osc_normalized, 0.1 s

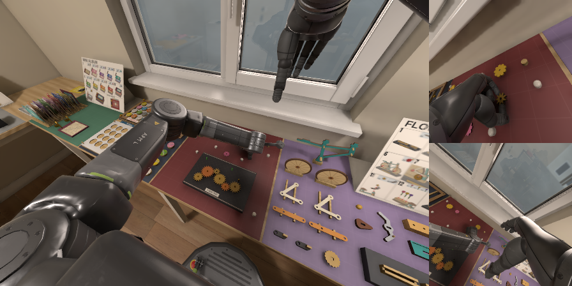R 436 28 432, 0 0 -100, 100 0 0, 96, tips 15 -12 123, 21 106 124, 4 106 125, -13 107 122, -28 104 102. L 582 70 -4, 0 0 -100, -95 -32 0, 12, tips 17 -28 107, 17 -67 108, 6 -43 74, -10 -40 66, -22 -39 60. Camera 108 34 574, 61 29 -74, 40 -92 -3

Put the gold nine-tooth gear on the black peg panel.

[0.000, 0.000, 0.000, 0.000, 0.000, 0.000, -1.00, 0.000, 0.000, 0.000, 0.000, 0.000, 0.000, 0.000, 0.000, 0.000, 0.000, 0.000, 0.000, 0.000, 0.000, 0.000, 0.000, 0.000, 0.000, 0.000, 0.000, 0.000, 0.76, 0.000, 0.000, 0.000, 0.001, 0.009, 0.007, 0.000, 0.000, 0.000, 0.000, 0.000, 0.000, 0.000, 0.000, 0.000]
